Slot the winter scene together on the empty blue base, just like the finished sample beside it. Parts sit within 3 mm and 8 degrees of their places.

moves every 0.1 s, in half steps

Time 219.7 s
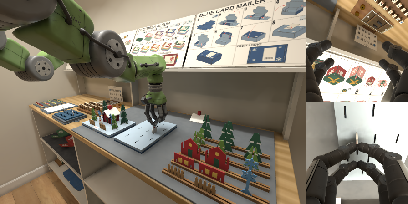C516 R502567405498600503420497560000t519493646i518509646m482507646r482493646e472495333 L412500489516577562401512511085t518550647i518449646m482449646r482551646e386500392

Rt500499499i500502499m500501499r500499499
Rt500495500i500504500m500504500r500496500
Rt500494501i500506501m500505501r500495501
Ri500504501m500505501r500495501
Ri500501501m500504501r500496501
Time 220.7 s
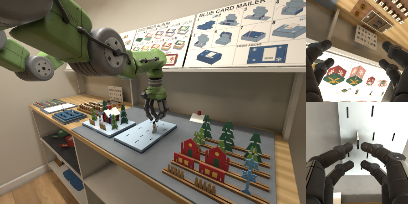C516 R503561404498600503417497556012t519486647i518514646m482514647r482486647e472494332 L412500489516577562401512511085t518550647i518449646m482449646r482551646e386500392

R523482469500464497500
R525488463500462500500
R525492463500462500500e508492483
R527492465499462499500
R527494465499462499500
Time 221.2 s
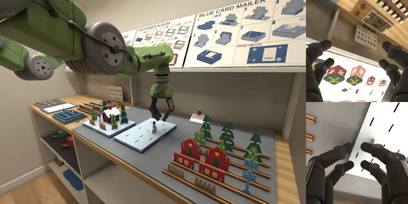C516 R510557396498600503403498525012t519486647i518514646m482514647r482486647e473493326 L412500489516577562401512511085t518550647i518449646m482449646r482551646e386499392

R525496463499462499500
R525494463500462497500
R525494463500462497500
R525494463500462500500
R525494463500462500500
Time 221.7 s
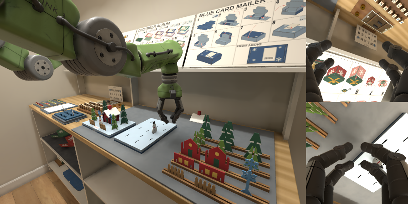C516 R516556387499600502400499493012t519486647i518514646m482514647r482486647e474493321 L412500489516577562401512511085t518550647i518449646m482449646r482551646e386500392

R525496463499462499500
R527496465499462499500
R525498463499462499500
R525496463499462499500
R525498463499462499500
